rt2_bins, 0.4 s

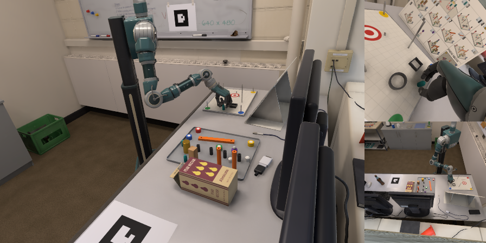R 462 -218 781, -1 -1 -100, 95 -31 0, 23, tips 15 28 124, 24 65 126, 6 66 125, -10 40 66, -22 39 60. Base. Camera 174 -1490 1420, 2 87 -49, 99 -8 -10

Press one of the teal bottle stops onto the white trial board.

0 128 128 125 128 128 128 226 128 132 128 128 122 128 128 123 128 128 128 128 128 128 128 128 128 128
